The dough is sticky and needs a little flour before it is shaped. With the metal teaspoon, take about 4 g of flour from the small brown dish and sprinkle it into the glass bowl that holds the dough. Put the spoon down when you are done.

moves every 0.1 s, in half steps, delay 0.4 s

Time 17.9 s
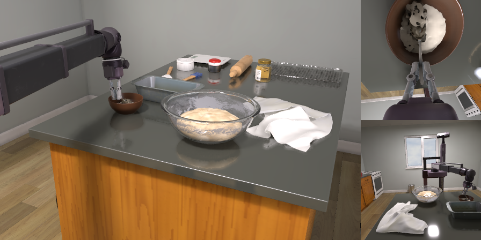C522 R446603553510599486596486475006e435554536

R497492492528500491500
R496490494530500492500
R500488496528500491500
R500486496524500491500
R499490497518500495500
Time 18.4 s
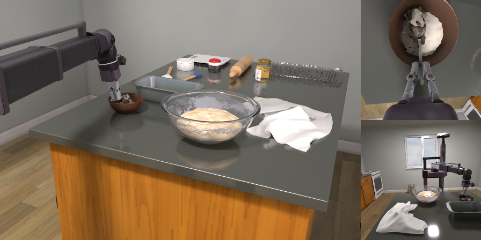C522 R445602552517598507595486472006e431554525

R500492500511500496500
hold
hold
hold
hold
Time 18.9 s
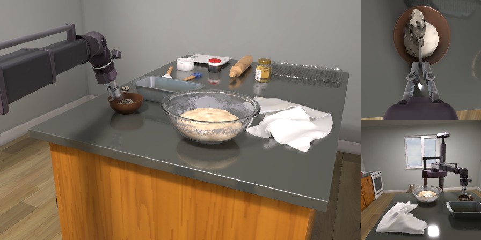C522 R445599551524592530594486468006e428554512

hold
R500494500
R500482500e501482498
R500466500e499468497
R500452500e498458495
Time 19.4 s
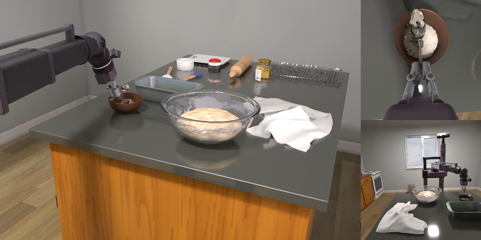C522 R445599551525592532594486468006e427554512

R500446500e498456495
R500446500e498456495
R500452500e501456498
R500466500499500502500e502464501
hold
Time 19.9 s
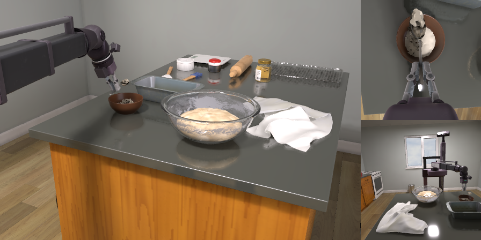C522 R445591551525591532594486468006e427545511

R500498500
hold
hold
R505498494
R515498487
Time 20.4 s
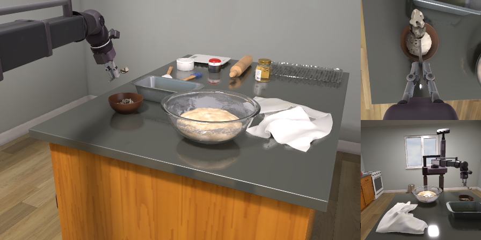C522 R445583551524592532594486468006e427538511

R529500476
R540500466
R554500455
R568500444500502500500
R575500440500504500500
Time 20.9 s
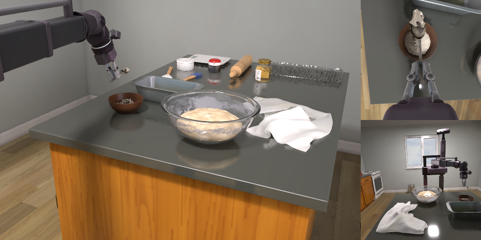C522 R446583550525591532594486468006e429538510

R575500440500504500500
R573500439500506500500
R573500439
R573500439499506497500
R573500439499506497500
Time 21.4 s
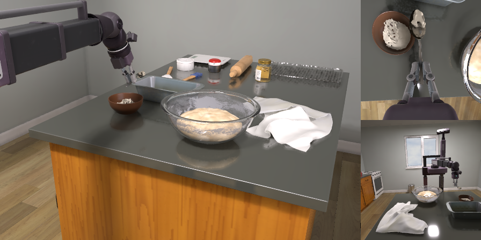C522 R462583537525592532593487467006e442538498

R574500442498506499500
R575502440496506498500
R575504440489506495500
R571504443477506492500
R562502452470504488500
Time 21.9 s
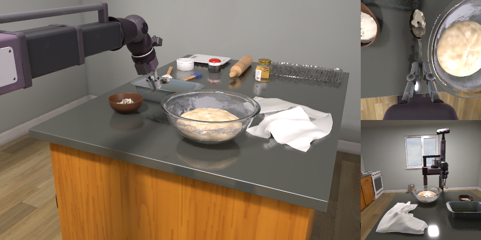C522 R483583520527592530591486462006e459538483

R553500463467500486500
R540494472467496485500
R532490480467494485500
R525486485466494482500
R520484490468492483500
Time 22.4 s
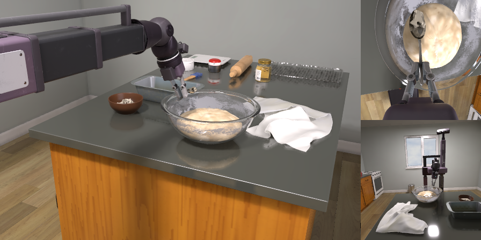C522 R502584505533593516589475461006e473539476

R517480492469490481500
R516476494471488482500
R515474496471488482500
R516472494471488482500
R516470494471486482500
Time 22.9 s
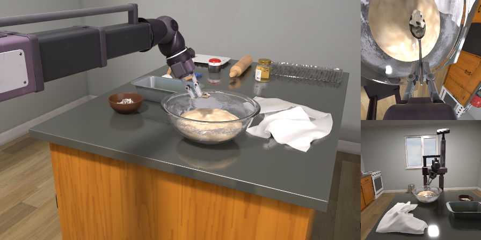C522 R511581499547588490585452477006e476538483

R514468493473484483500
R514466493474484481500
R516466494474482481500
R518466495475482484500
R516466494475482484500
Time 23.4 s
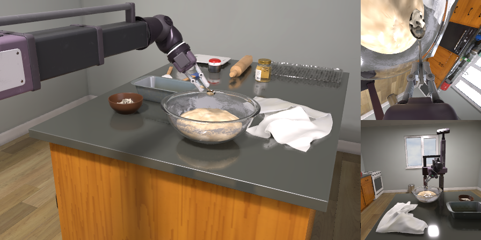C522 R516574497563573474576436503006e473538488

R516464494475480484500
R516466494475478484500
R518466495475478484500
R518468495476478484500
R516470494476476484500
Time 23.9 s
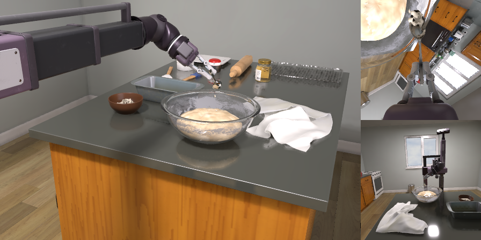C522 R520565496578555470563429531006e470538489

R516470494476476484500
R516470494477474487500
R516472494479474488500
R514472493480474486500
R514474493483472485500
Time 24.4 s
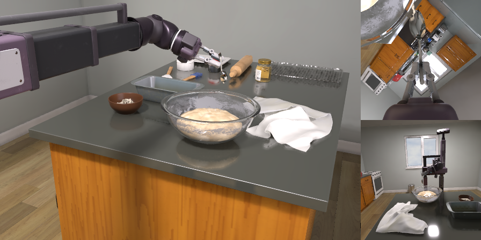C522 R525556494591535479540433562006e469539482

R514476493484470486500
R514476493485472484500
R510480494490478489500
R504488495493484492500
hold
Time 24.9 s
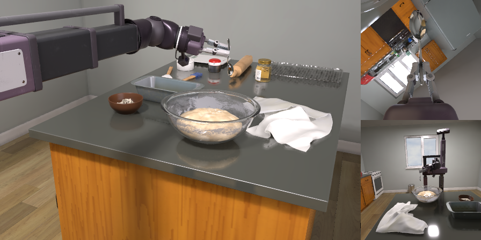C522 R530548493598520498514443581006e469538471

R500498500501498498500
hold
hold
hold
hold
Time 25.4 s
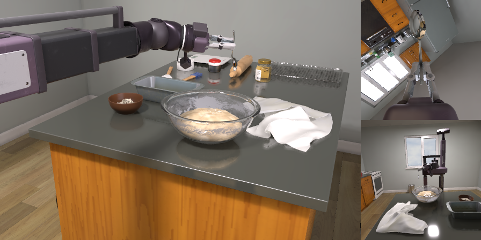C522 R531545491598513512497449586006e470538465

R500500500
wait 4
R492502503502504501500
R482504509507508503500
R466510517514516507500
R451516524520522509500
R443520526521524512500
R443524526520526514500
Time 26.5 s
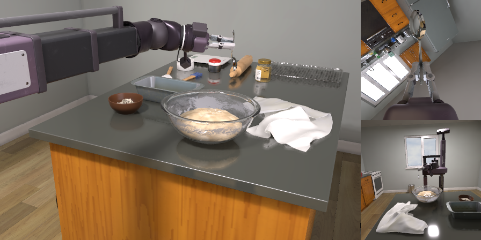C522 R530545492599514510499447585006e468538467

R445526527522526515500
R446530530522524515500
R443532531521522516500
R443534531520522518500
R445536532519522520500
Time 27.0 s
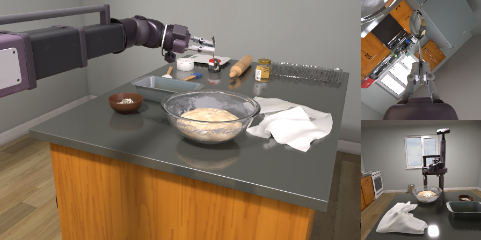C522 R516550498597524492522434572006e457538481

R445538532518522522500
R444540534516522523500
R444540535516522523500
R445540536516522523500
R445540536515522525500
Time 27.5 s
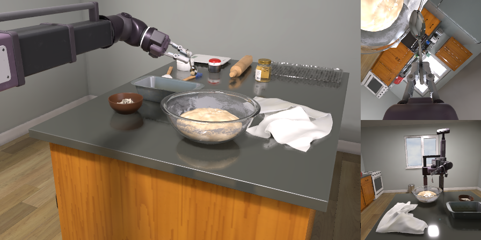C522 R502558506590540480544427553006e449538493

R445538536512522526500
R445536538511522527500
R446536539510520527500
R446532539509520528500
R446528541507522528500
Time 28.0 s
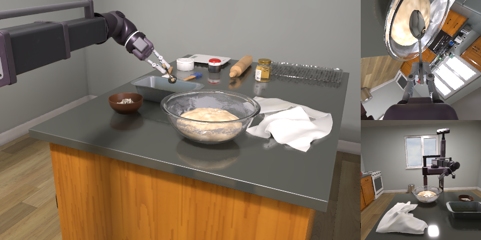C522 R485569516571564470571435528006e442538509

R446526541504522529500
R447524542504522529500
R447520542504522529500
R447514542502522528500
R450510541502522528500
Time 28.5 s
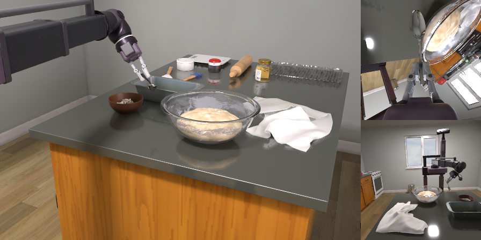C522 R470578527545581463588454507006e441538523

R455508539502520525500
R461504532501516521500
R472502522499512515500
R485500513500508509500
R495500506500504504500
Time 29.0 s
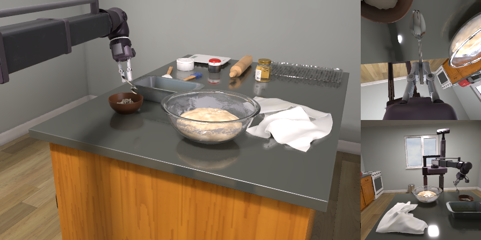C522 R456582538518589459596476489006e441538534

hold
hold
hold
R500504500
R500516500e501516498
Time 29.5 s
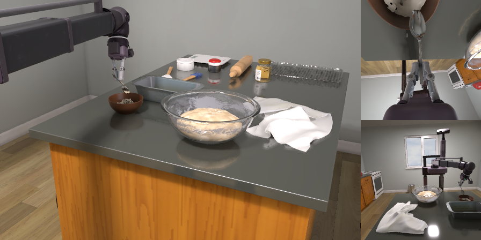C522 R450583543502591458597488479006e442539540

R500534500e499532497
R500548500e500542496
R500554500e500544496
R500552500500500500500e500544496
R500546500e500544500
R500532500e501534503
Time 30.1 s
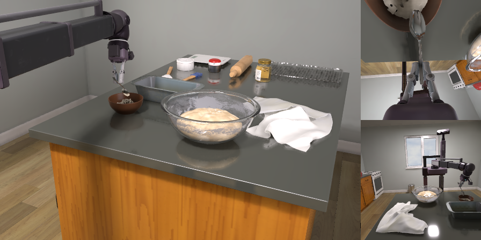C522 R450586543502591458597488479006e442542540

hold
hold
hold
R500500500
hold
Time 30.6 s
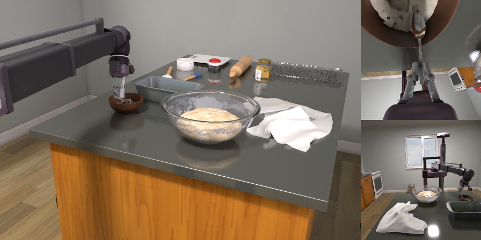C522 R450599543502591458597488479006e442554539

R500500504
R503502508502500501500
R505502513503500499500
R507504519504500497500
R506504520505500498500
